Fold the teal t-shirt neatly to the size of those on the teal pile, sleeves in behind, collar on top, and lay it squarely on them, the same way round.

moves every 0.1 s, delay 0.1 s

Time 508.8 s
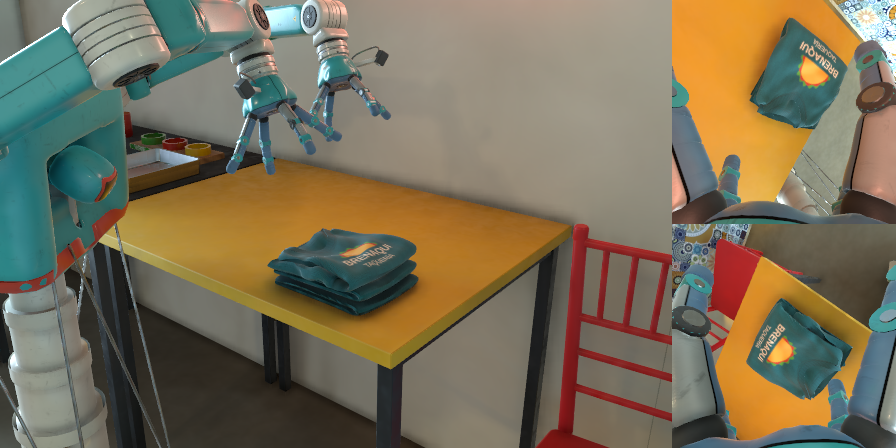C521 R482567499532590469452543577126t500427623i595500610m500573623r404500609e437516448 L506567561522587457557452433126t500573623i596500608m500427623r404500609e442529635

hold
hold
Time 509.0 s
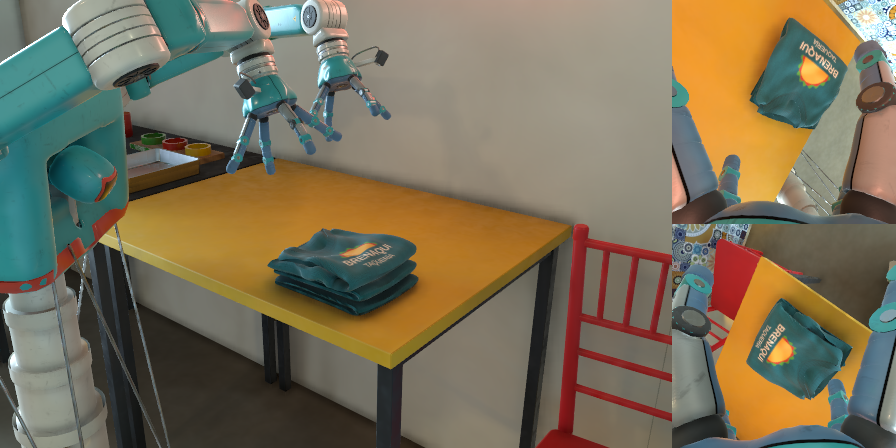C521 R482567499532590469452543577126t500427623i595500610m500573623r404500609e437516448 L506567561522587457557452433126t500573623i596500608m500427623r404500609e442529635

hold
hold
hold
hold
hold
hold
hold
hold
hold
hold
hold
hold
hold
hold
hold
hold
hold
hold
hold
hold
hold
hold
hold
Ri501500499
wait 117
done
